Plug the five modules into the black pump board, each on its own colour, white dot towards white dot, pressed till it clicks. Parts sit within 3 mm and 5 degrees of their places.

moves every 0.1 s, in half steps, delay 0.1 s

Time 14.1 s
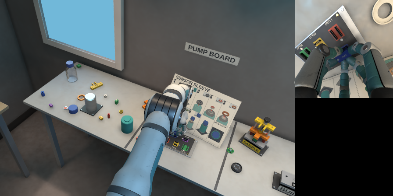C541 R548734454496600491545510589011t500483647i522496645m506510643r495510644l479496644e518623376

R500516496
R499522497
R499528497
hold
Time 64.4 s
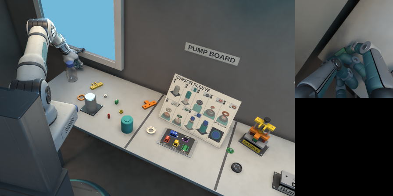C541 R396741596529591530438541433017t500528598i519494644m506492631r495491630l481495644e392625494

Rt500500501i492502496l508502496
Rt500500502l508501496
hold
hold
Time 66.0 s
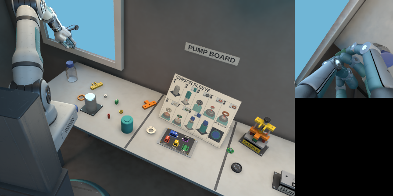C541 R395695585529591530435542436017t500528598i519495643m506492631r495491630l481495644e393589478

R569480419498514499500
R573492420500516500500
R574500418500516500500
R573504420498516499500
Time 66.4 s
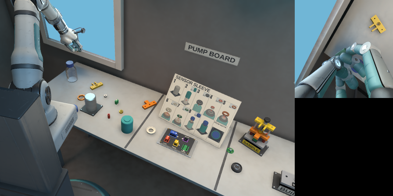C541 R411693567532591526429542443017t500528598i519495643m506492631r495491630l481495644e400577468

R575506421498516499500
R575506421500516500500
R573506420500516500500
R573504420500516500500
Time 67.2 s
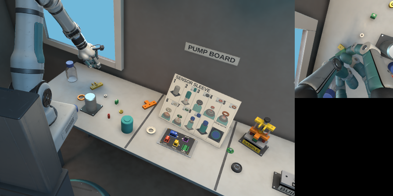C541 R445696530538591517416541464017t500528598i519495643m506492631r495491630l481495644e412565452

R575504421498516499500
R574506422498516499500
R572506421500516500500
R573506420500516500500
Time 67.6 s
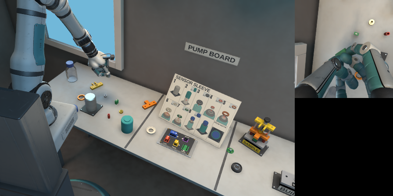C541 R460698515539591512413541473017t500528598i519495643m506492631r495491630l481495644e417562445

R575504421498516499500
R575506421498516499500
R573506420500516500500
R573504420500516500500
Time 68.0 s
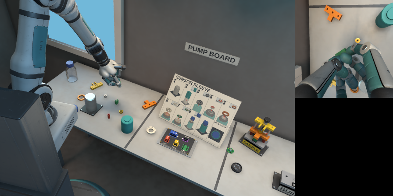C541 R476699498540591507410541484017t500528598i519495643m506492631r495491630l481495644e423561439

R573504420499516497500
R572504421499516497500
R572506421500516500500
R572506421500516500500
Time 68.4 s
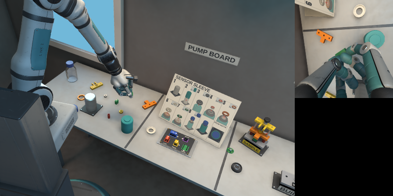C541 R495701478540591502409540496017t500528598i519495643m506492631r495491630l481495644e429560434

R572504421498516499500
R572504421499516497500
R573506420499516497500
R574504422500516500500
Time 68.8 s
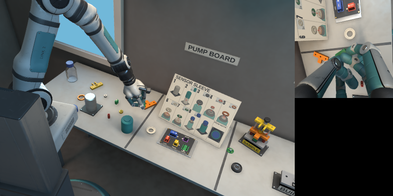C541 R509702463541591497409541506017t500528598i519495643m506492631r495491630l481495644e436562430

R574504422500516500500
R572506421498516499500
R572504421498516499500
R574504422498516499500
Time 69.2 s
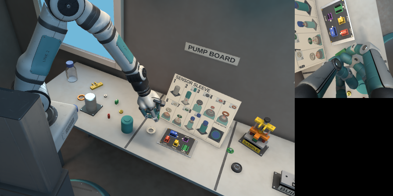C541 R526704445540591492410541517017t500528598i519495643m506492631r495491630l481495644e445565426

R572504421499516497500
R571506423501516498500
R571510423500516500500
R571518423498516499500
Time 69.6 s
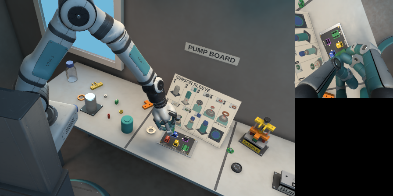C541 R542706428539591488413540528017t500528598i519495643m506492631r495491630l481495644e456570421

R569528426498516499500
R565538429498516499500
R559554437499514497500
R547568449501512498500
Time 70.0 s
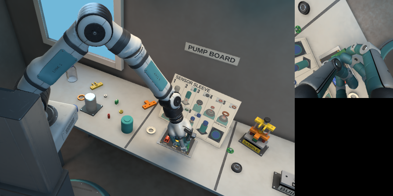C541 R558717411537591483417541539017t500528598i519495643m506492631r495491630l481495644e469580416

R530572467500510500500
R514570483498506499500
R503554495
R498536499
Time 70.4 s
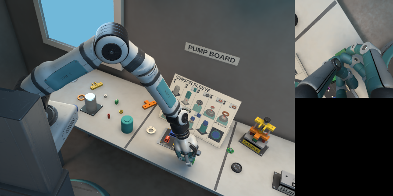C541 R562731407536591481419541542017t500528598i519495643m506492631r495491630l481495644e478591414

R499516502
hold
hold
hold
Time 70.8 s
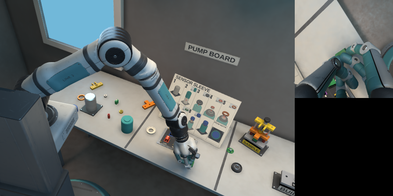C541 R562733408536591481419541542017t500528598i519495643m506492631r495491630l481495644e480593415

hold
hold
R496498500
R495500502
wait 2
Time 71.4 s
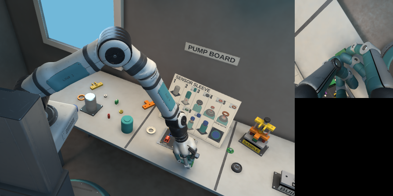C541 R561733408536591481419541541017t500528598i519495643m506492631r495491630l481495644e480593415

hold
R498510499
R497522501
R497526501
R499524502
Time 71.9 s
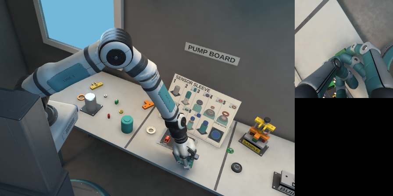C541 R561736408536591481419541542017t500528598i519495643m506492631r495491630l481495644e481596415

R498518499
R498512499
R498506499
hold
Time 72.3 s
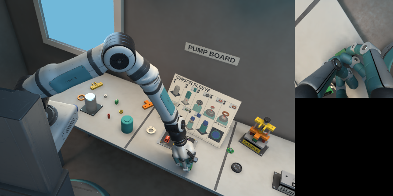C541 R561741408536591481419541542017t500528598i519495643m506492631r495491630l481495644e483598415

hold
Rt500500502i504499500l496499500
hold
hold
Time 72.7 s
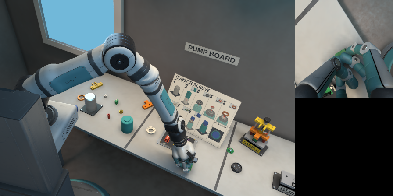C541 R561741408536591481419541542017t500528600i521495643m506492631r495491630l479495643e483598415

Ri504498499l496499499
Rt500500498i506497501l495497501
Ri505497502l495497502
Ri502499502l498498502
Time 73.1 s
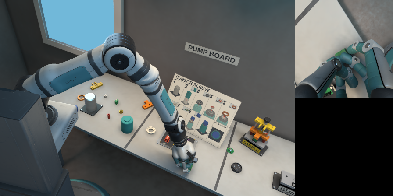C541 R561741408536591481419541542017t500528599i525492643m506492631r495491630l475493644e483598415

hold
Rt500500501i500500502l500500502
hold
Rt500500502l499500501
hold
R497496501
R497484501
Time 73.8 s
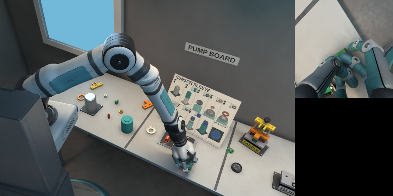C541 R561740408536591481419541542017t500528600i527491647m506492631r495491630l473491646e483598415

R498472499t500500498
R498468499504500505500
R498470499506500510500
R501470498507500516500
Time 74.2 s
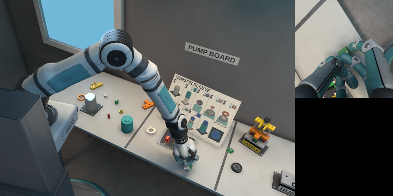C541 R561734408533593483417537542017t500528598i527491647m506492631r495491630l473491646e480594414

R501472498510500519500t500500501
R500470500511500522500
R500470500512500523500t500500502
R502470501514500524500t500500501
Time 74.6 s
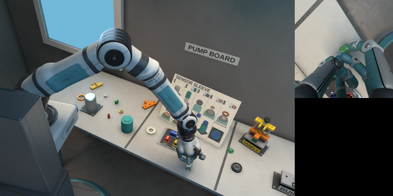C541 R561728408518598490413520545017t500528599i527492647m506492631r495491630l473491646e480593411

R501474503514500524500
R500476504512500520500
R502482505509500517500t500500499
R502488505506500510500t500499498
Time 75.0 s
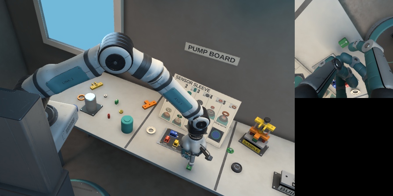C541 R561723409502600499411502546017t500528600i527491647m506492631r495491630l473491646e482596409

R500492504502500505500
hold
hold
R498500499t500501501
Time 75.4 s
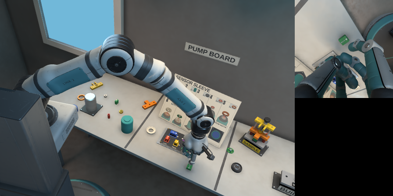C541 R562723409499600500411500546016t500527598i527491647m506492631r495491630l473491646e482596409

Rt500501502
Rt500500505m493499498r507500499
Rt500493516m500509506r500509506
Rt500493516m500509506r500509506
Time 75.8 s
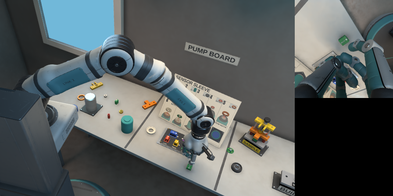C541 R562723409499600499411500546014t500527605i527491647m506493633r495492632l473491646e482596409

Rt500494509m500509506r500509506
Rt500495504m500509505r500509506
Rt500495503m500509504r500510505
Rt500495503m500508503
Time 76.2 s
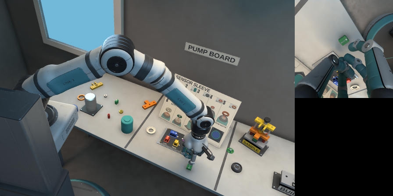C541 R562723409499600499411500546008t500519616i527491647m508505641r493504640l473491646e482596409

Rt500494504m501507502r499507502
Rt500494505m502506502r497506502
Rt500493506m503505502r497506502
Rt500492507m504505502r496506503
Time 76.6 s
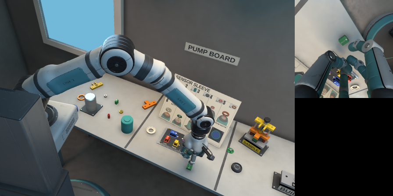C541 R562723409499600499411500546013t500511622i527491647m509513643r491512643l473491646e482596409

Rt500492507m504505502r496506502
Rt500491508m504505502r496505502
Rt500488510i497501500m502503502r497503502l503501500
Rt500472518m502503502r497503502
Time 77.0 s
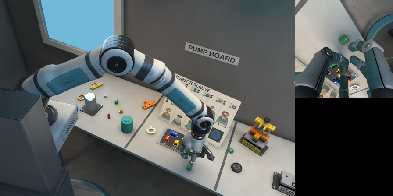C541 R562723409499600499411500546014t500500632i527492647m513518646r487518645l473491646e482596409

Rt500473514i500499500m503505501r496505501l499500500
Rt500478510i502499500r497505501l498499500
Rt500488504
Rt500496500
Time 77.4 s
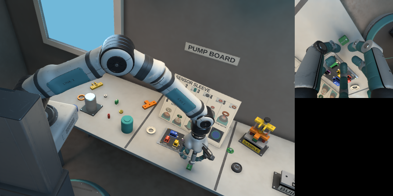C541 R562723409499600499411500546040t500472648i527491647m516523647r484523647l473491647e482596409

Rm501501500
Rt500502499i499500500m500499500r500499500l501500500
R499506497t500501500i500501500m501500500r500500499l501500500
R501520494500498500500i500501500r500500499
R503538490i501500500r500501500
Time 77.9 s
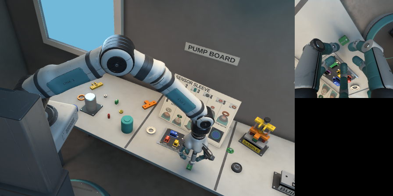C541 R562724409499600499411500546041t500472647i527491647m517523647r483523646l473491647e483598409

R503550490501498498500i500499500r500500501
R499550493
R498538496m499500500l499500500
R498526499500500500500
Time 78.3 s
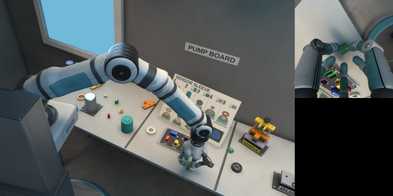C541 R562735407500600500410500545041t500472647i527491647m517523647r483523647l473491647e486605408

R497520501
R499512502
hold
R498498499
